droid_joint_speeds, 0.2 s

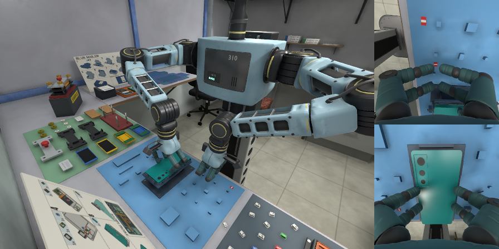R joints 90 15 -107 94 -92 73 -11, 428 -4 55, 0 -1 -100, 0 -100 1, 55, tips 18 -35 118, 19 36 118, -19 36 118, -19 -35 118. L joints 95 47 -121 127 -105 59 87, 345 121 32, 1 -14 -99, 100 8 0, 6, tips 19 11 109, 19 -11 109, -19 -11 109, -19 11 109. Torso joints 712. Base. Camera 725 354 506, -64 -57 -52, -67 74 0

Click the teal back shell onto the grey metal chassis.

[-0.06, -0.02, -0.03, -0.06, -0.03, -0.04, -0.03, 0.65, 0.000, 0.000, 0.000, 0.000, 0.000, 0.000, 0.000, 0.000, 0.000, 0.000, 0.000, 0.000, 0.00, 0.02, 0.00, -0.01, 0.01, 0.00, -0.04, 0.95, 0.000, 0.000, 0.000, 0.000, 0.000, 0.000, 0.000, 0.000, 0.000, 0.000, 0.000, 0.000, -0.001, 0.000, 0.000, 0.00]
